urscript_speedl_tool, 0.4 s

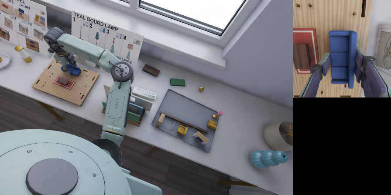R -347 851 569, 0 100 0, 34 0 94, 43. Base. Camera 911, 11 90 43, 99 -12 0

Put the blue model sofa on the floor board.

speedl(in_tool([0.000, 0.000, -0.020, 0.00, 0.00, -0.02]), a=5)
rq_move(180)
set_base([0.000, 0.000, 0.000])
